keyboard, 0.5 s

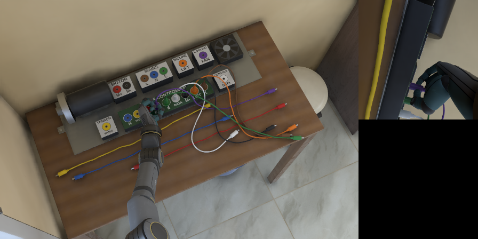R -83 1374 574, 51 42 75, -72 -27 64, 1, tips 11 29 90, 16 47 91, 5 37 53. Base. Camera 1424, -1 94 35, 100 1 0

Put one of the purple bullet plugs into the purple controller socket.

> d1 f9 i2 j3 x1 thumb 1 1 0 index 0 -1 -1
